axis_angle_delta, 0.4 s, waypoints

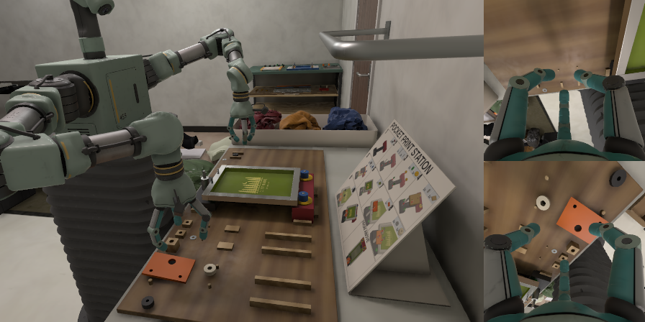R 379 -322 108, 1 3 -100, -100 -3 -1, 85, tips 0 -50 146, 44 25 147, -43 25 146. L 411 229 143, 0 0 -100, 34 -94 0, 36, tips 0 26 146, 22 -13 147, -22 -13 146. Base. Camera 657 -853 521, -21 90 -39, 98 21 -6

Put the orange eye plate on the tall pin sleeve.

right position: 0.0 0.3 0.1; rotation: -0.97 -0.17 0.18 0.2; gripper: 8.5; thumb: 0.0 0.0 0.0; index: 0.0 0.0 0.0; middle: 0.0 0.0 0.0
left position: 0.0 0.3 -0.1; rotation: -0.93 -0.25 0.28 0.1; gripper: 3.6; thumb: 0.0 0.0 0.0; index: 0.0 0.0 0.0; middle: 0.0 0.0 0.0
base: -0.5 -2.5 0.0
